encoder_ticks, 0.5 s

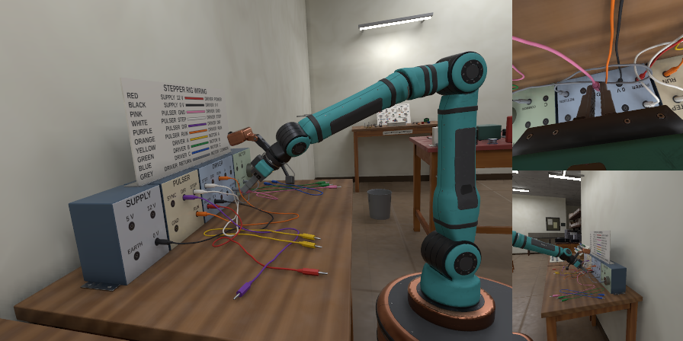R joints -41 -5 116 -37 29 50, 609 394 74, 71 23 -67, -31 95 0, 11. Camera 3 1161 310, 58 -80 -18, -81 -57 -9
1578,1986,3368,1623,2381,2614,11

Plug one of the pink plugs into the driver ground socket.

1597,2036,3344,1604,2348,2627,5
